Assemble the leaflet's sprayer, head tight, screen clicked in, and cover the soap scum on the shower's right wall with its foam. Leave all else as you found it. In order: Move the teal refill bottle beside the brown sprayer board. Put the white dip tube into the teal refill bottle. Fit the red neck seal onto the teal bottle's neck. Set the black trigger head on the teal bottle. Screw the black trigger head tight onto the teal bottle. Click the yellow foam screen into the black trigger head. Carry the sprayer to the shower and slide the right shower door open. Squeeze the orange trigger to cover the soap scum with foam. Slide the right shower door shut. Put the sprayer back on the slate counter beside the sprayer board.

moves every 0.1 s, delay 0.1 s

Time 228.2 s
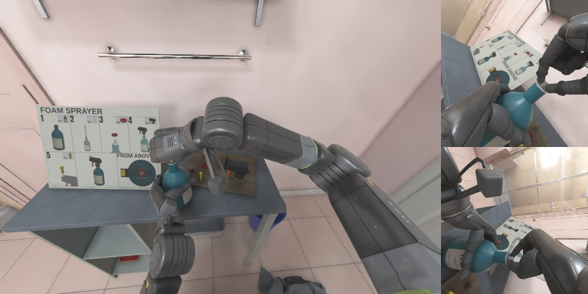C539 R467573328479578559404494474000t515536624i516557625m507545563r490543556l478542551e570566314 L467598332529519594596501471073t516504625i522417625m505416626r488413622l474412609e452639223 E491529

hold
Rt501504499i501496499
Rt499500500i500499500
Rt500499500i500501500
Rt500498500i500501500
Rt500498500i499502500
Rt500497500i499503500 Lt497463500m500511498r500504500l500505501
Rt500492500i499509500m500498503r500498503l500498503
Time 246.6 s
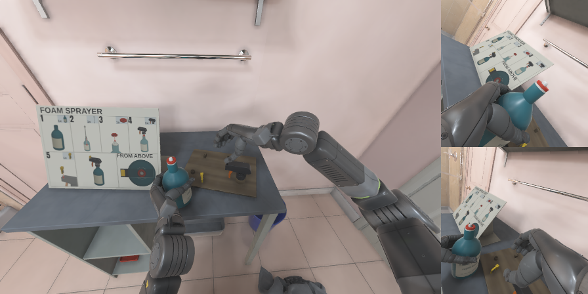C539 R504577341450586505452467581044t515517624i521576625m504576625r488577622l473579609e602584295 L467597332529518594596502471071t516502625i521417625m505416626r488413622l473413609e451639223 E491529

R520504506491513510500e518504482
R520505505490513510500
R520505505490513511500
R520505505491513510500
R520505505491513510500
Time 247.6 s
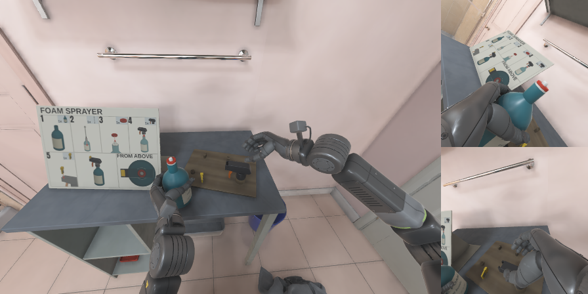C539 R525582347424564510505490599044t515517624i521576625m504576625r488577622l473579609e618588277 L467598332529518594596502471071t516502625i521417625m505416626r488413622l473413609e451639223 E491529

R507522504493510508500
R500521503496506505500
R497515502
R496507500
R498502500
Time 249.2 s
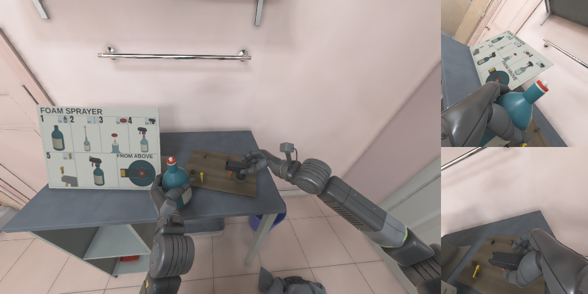C539 R523600349419557514517500599044t515517624i521576625m504576625r488577622l473579609e616598271 L467598332529518594596502471071t516502625i521417625m505416626r488413622l473413609e451639223 E491529

hold
hold
hold
Rt500505500i500495500m500495500r500495500l500496500
R499499500
Rt500505500i500495500m500495500r500495500l500496500
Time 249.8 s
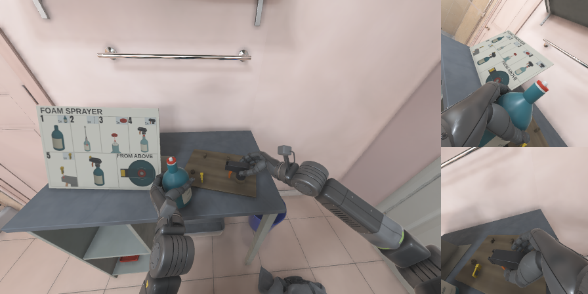C539 R523602349419558514517500599039t515520624i521574625m504574625r488574622l473576609e616599270 L467598332529518594596502471071t516502625i521417625m505416626r488413622l473413609e451639223 E491529

Rt500504500i500495500m500495500r500495500l500496500
Rt500504500i500495500m500495500r500495500l500496500
Rt500504500i500495500m500495500r500495500l500496500
Rt500504500i500495500m500495500r500495500l500495500
Rt500504500i500495500m500495500r500495500l500495500
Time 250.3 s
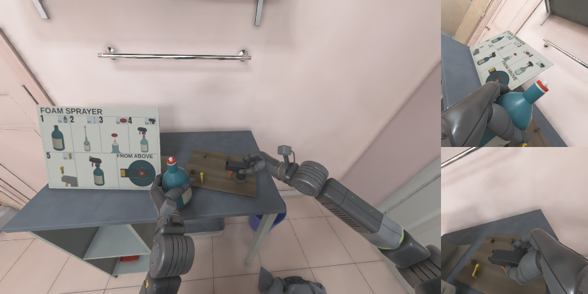C539 R523602349419558514517500599026t515525624i521566625m504566625r488566622l473570609e616599270 L467598332529518594596502471071t516502625i521417625m505416626r488413622l473413609e451639223 E491529

Rt500507498i500497499m500498499r500494500l500493500
Rt502524492i500489496m500495497r500497499
Rt504538484i499482493m500491496r500494498
Rt504541481i499479492m500489496r501493497
Ri499477491m501488495l500498500
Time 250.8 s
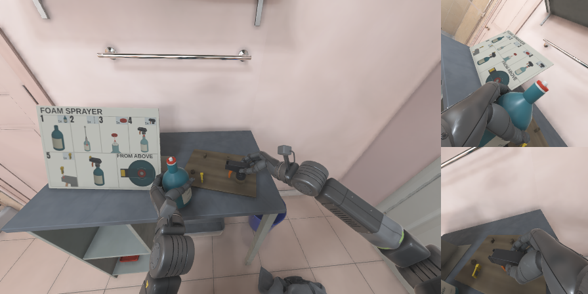C539 R523602349419558514517500599021t516529624i521565625m504564625r487563622l472562609e616599270 L467598332529518594596502471071t516502625i521417625m505416626r488413622l473413609e451639223 E491529

hold
hold
Ri500476491m500488495
hold
hold
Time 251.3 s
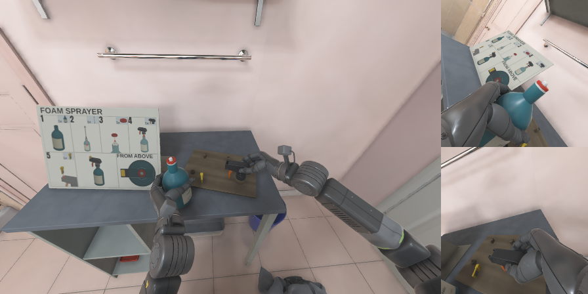C539 R523602349419558514517500599021t517529624i522565625m504564625r488563622l472561609e616599270 L467598332529518594596502471071t516502625i521417625m505416626r488413622l473413609e451639223 E491529

R499493500e502495502 L499502500499498500500e500499502
R499487500e502492505 L499501499499496500500e500499506
R499477500 L499500499499493499500e500499510
R498471499 L499501500499491499500e500499513
R492464497 L499502500500492500500e499498511
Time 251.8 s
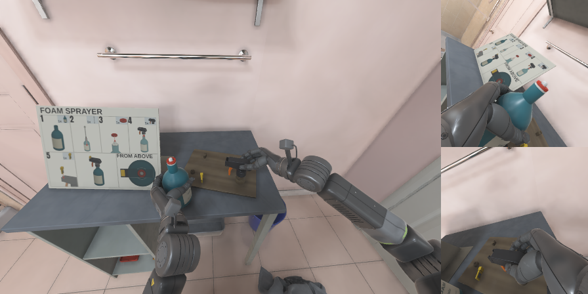C539 R523596349419558514517500599021t517529624i523564626m504564625r488563622l472561609e616597272 L466597331522519596597501478071t515502625i521417625m504416626r488413622l473413609e451639225 E491529

R484464494 L499504499500494500500e498499507
R470465490 Le498499504
R460468487501500500500
R455470485
R454471484501500499500
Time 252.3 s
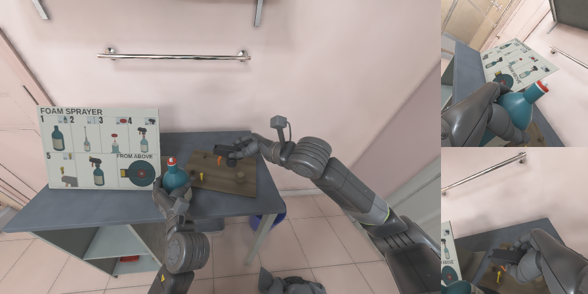C539 R510579345419557514517499599021t517529624i523564626m504564625r488563622l472561609e607595285 L466598331515518597599502485071t516502625i521417625m504416626r488413622l473413609e450638229 E491529

R454470484501500499500
R454471484502500499500
R454471484t502540481i497476490r500494498
R454471484e450478529
R455471484501500500500e451474525
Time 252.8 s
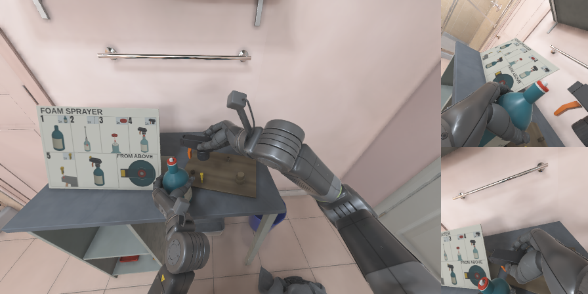C539 R487564336420558516517497598021t517529624i523564625m504564625r488563622l472561609e582590304 L466598331515518597599502485071t516502625i521417625m505416626r488413622l473413609e451638229 E491529

R456473485e451474519
R460481486501500500500
R468491489
R481502493501499500500
R493508497
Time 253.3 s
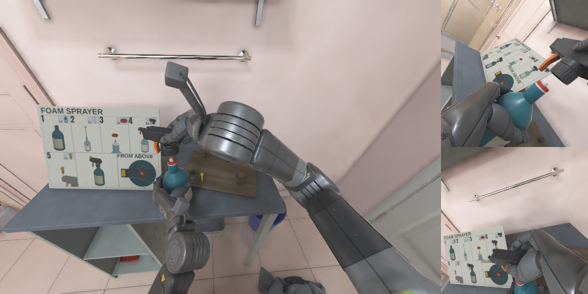C539 R467555330420558517517495598021t517529624i523564625m504564625r488563622l472561609e560580312 L467598332515518597599502485071t516502625i521417625m505416626r488413622l473413609e451638229 E491529

R499507499
R500503499500500500500
hold
hold
hold
R500502499500501501500t501540481r501493498
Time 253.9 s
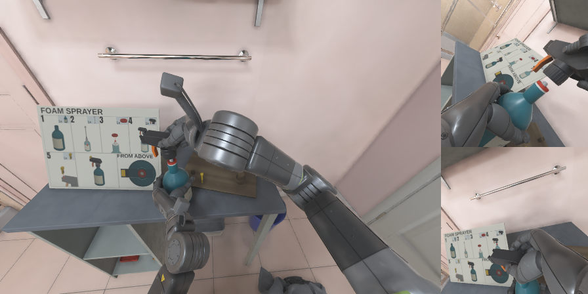C539 R467557329420558517517495598021t517529624i523564625m504564625r488563622l472561609e559582312 L467598331515518597599502485071t516502625i521417625m505416626r488413622l473413609e451638229 E491529

R501505498500501502500
R501509497500501502500
R500510498
R499510499
R500510500
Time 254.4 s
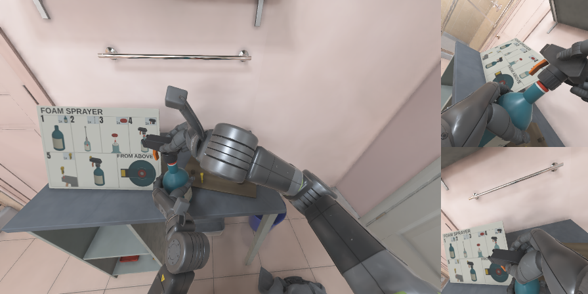C539 R467561329419556518518495598021t516529624i523564625m504564625r488563622l472561609e560585311 L467598331515518597599502485071t516502625i521417625m505416626r488413622l473413609e451638229 E491529

R500511499
R499512500e505505498
R499508500i497475489
R499505500
R499504500
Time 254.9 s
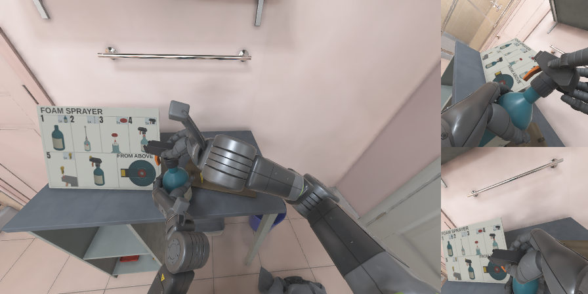C539 R467565328419556518518495598020t517528624i525564625m504563625r488563622l472561609e562588310 L466598332515518597599502485071t516502625i521417625m505416626r488413622l473413609e451638230 E491529

hold
Rt499540480i494474488m501489496
hold
Rt499531487i498480492m500492497r500495498
Rt501511497i506492498m500497499r501498499
